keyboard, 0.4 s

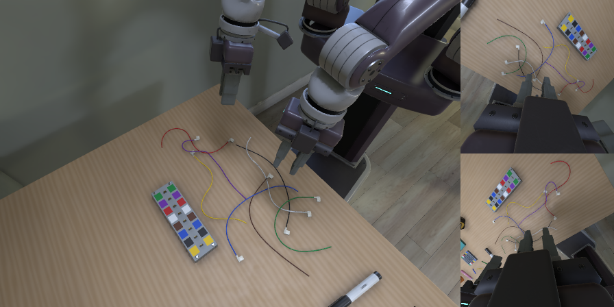R -12 408 414, -16 96 -21, -14 19 97, 23. L 102 440 265, -23 96 -13, -90 -16 41, 23. Camera 1423, -1 84 55, 100 1 0

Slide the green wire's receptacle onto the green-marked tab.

R> f31 L> f30 s1
